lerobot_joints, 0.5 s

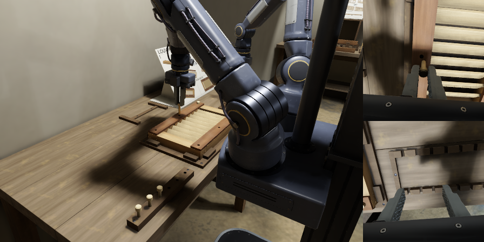R joints -21 11 -53 119 -12 44 -23, 325 -379 963, 0 0 -100, 0 -100 0, 60. L joints -20 52 21 90 -39 60 -29, 438 -51 936, -1 0 -100, -100 0 1, 13. Torso joints 540. Base. Camera -97 773 1338, 48 -76 -44, -84 -55 2
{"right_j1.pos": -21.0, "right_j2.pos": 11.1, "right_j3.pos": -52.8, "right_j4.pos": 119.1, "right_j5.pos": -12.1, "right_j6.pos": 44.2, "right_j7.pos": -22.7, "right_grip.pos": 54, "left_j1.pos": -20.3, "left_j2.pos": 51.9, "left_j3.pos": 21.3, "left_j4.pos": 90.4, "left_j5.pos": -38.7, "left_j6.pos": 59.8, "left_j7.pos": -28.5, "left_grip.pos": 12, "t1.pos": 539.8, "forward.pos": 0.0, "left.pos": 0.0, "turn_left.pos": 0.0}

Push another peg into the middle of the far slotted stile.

{"right_j1.pos": -20.9, "right_j2.pos": 11.1, "right_j3.pos": -52.8, "right_j4.pos": 119.1, "right_j5.pos": -12.0, "right_j6.pos": 44.2, "right_j7.pos": -22.8, "right_grip.pos": 54, "left_j1.pos": -20.8, "left_j2.pos": 53.3, "left_j3.pos": 21.0, "left_j4.pos": 89.0, "left_j5.pos": -39.0, "left_j6.pos": 59.5, "left_j7.pos": -28.4, "left_grip.pos": 0, "t1.pos": 539.8, "forward.pos": 0.0, "left.pos": 0.1, "turn_left.pos": 0.0}
